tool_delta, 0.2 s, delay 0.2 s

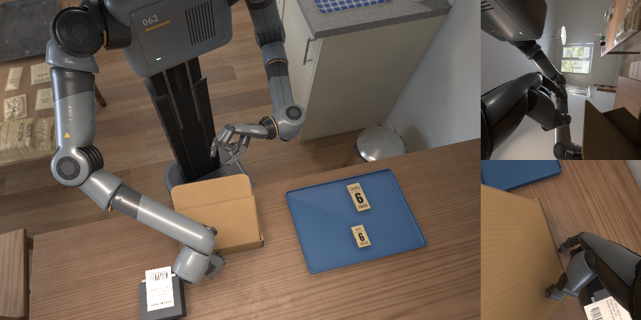R -134 1038 254, -37 71 60, 63 67 -40, 53, tips 17 -1 123, 28 94 125, 6 44 75, -13 40 67. L -73 830 457, -56 39 -73, 78 56 -29, 16, tips 17 -24 124, 26 -69 125, 6 -44 75, -13 -40 66. Base. Camera 1147, -2 88 47, 100 3 0

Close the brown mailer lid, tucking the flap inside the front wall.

R500500501500500500499t501501500i500500500m500500500r500500500 L503480531514500586499t500500500i500500500m500500499r500500500 B500500500
